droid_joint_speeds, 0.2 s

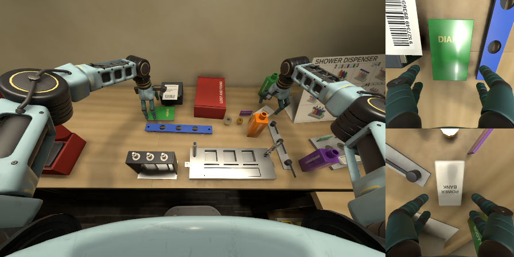R joints 78 39 -89 45 82 -76 -28, 613 -409 61, 7 -10 -99, 82 58 0, 78, tips 19 -47 131, 19 47 131, -19 47 131, -19 -47 131. L joints 92 20 -118 52 109 -69 27, 608 196 62, 0 0 -100, -100 1 0, 108, tips 19 62 131, 19 -62 131, -19 -62 131, -19 62 131. Torso joints 696. Base. Head -1 56. Camera 126 -2 584, 55 -1 -83, -1 -100 0

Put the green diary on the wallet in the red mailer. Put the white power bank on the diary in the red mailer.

[-0.17, -0.14, 0.01, -0.24, -0.01, 0.17, -0.09, 0.46, 0.000, 0.051, 0.002, 0.000, -0.076, 0.003, 0.000, -0.073, 0.001, 0.000, 0.082, 0.000, -0.23, -0.12, 0.02, -0.26, -0.03, 0.11, -0.09, 0.19, 0.000, -0.048, 0.010, 0.000, 0.072, 0.018, 0.000, 0.079, 0.013, 0.000, -0.077, 0.013, 0.000, 0.000, 0.000, 0.00, 0.00, 0.00]
